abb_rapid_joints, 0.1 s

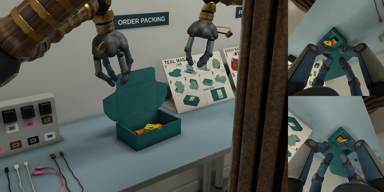R joints 69 65 -101 129 68 -84 -35, 513 -199 315, 5 23 -97, -10 97 22, 29, tips 0 -25 179, 25 0 179, 0 24 179, -24 0 179. L joints 75 54 -101 136 58 -95 -23, 477 189 316, 10 -21 -97, -11 97 -22, 29, tips 0 25 179, 25 0 179, 0 -24 179, -24 0 179. Torso joints 572. Base. Camera -406 577 590, 82 -46 -34, -50 -87 -4
T_ROB_R: MoveAbsJ [69.3,65.4,-101.1,129.3,67.9,-84.3,-34.6], vmax, fine, tool0;
T_ROB_R: g_MoveTo 29.3;
T_ROB_R: Set_thumb [0.0,-24.8,178.8];
T_ROB_R: Set_index [24.6,-0.2,178.7];
T_ROB_R: Set_middle [0.2,24.1,178.7];
T_ROB_R: Set_ring [-24.4,-0.1,178.7];
T_ROB_L: MoveAbsJ [74.7,54.5,-101.0,136.4,58.3,-94.6,-23.3], vmax, fine, tool0;
T_ROB_L: g_MoveTo 29.5;
T_ROB_L: Set_thumb [0.0,24.9,178.9];
T_ROB_L: Set_index [24.6,0.1,178.9];
T_ROB_L: Set_middle [-0.4,-24.2,178.9];
T_ROB_L: Set_ring [-24.3,-0.2,179.1];
Set_torso [572.1];
Set_base [0.0,0.0,0.0];

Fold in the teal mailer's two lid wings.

T_ROB_R: MoveAbsJ [68.8,65.7,-100.6,128.0,68.7,-83.8,-37.0], vmax, fine, tool0;
T_ROB_R: g_MoveTo 29.8;
T_ROB_R: Set_thumb [0.0,-24.7,179.4];
T_ROB_R: Set_index [25.0,-0.2,178.8];
T_ROB_R: Set_middle [0.2,24.5,178.9];
T_ROB_R: Set_ring [-24.2,-0.1,179.3];
T_ROB_L: MoveAbsJ [74.1,54.9,-100.4,135.1,59.1,-93.8,-25.6], vmax, fine, tool0;
T_ROB_L: g_MoveTo 30.1;
T_ROB_L: Set_thumb [0.0,25.1,179.1];
T_ROB_L: Set_index [25.0,0.4,179.4];
T_ROB_L: Set_middle [-0.4,-25.0,179.6];
T_ROB_L: Set_ring [-24.7,-0.3,179.3];
Set_base [0.1,0.1,0.0];
